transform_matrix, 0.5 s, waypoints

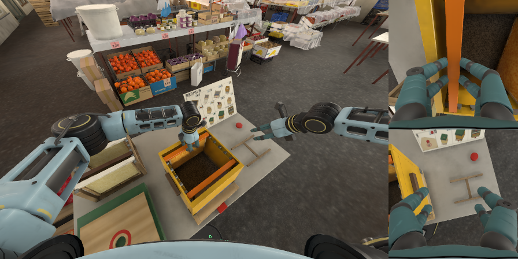R 491 -312 1077, 48 18 -86, 34 -94 0, 84, tips 19 -50 131, 19 50 131, -19 50 131, -19 -50 131. L 480 26 987, 7 5 -100, -81 -58 -9, 15, tips 19 16 130, 19 -15 130, -19 -15 130, -19 16 130. Base. Head 0 50. Camera 132 -2 1521, 64 0 -77, 0 -100 0
right matrix: 0.805 0.345 0.482 0.491 0.296 -0.939 0.176 -0.312 0.513 0.001 -0.858 1.077; gripper: 0.084; thumb: 0.019 -0.050 0.131; index: 0.019 0.050 0.131; middle: -0.019 0.050 0.131; ring: -0.019 -0.050 0.131
left matrix: 0.587 -0.807 0.068 0.480 -0.810 -0.584 0.054 0.026 -0.004 -0.087 -0.996 0.987; gripper: 0.015; thumb: 0.019 0.016 0.130; index: 0.019 -0.015 0.130; middle: -0.019 -0.015 0.130; ring: -0.019 0.016 0.130
base: 0.000 0.000 0.000
head: 0.000 0.873

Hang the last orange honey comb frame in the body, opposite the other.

right matrix: 0.806 0.344 0.482 0.491 0.296 -0.939 0.175 -0.312 0.513 0.002 -0.858 1.077; gripper: 0.085; thumb: 0.019 -0.051 0.131; index: 0.019 0.051 0.131; middle: -0.019 0.051 0.131; ring: -0.019 -0.051 0.131
left matrix: 0.587 -0.777 0.225 0.476 -0.809 -0.563 0.167 0.024 -0.003 -0.280 -0.960 0.983; gripper: 0.021; thumb: 0.019 0.020 0.130; index: 0.019 -0.019 0.130; middle: -0.019 -0.019 0.130; ring: -0.019 0.020 0.130
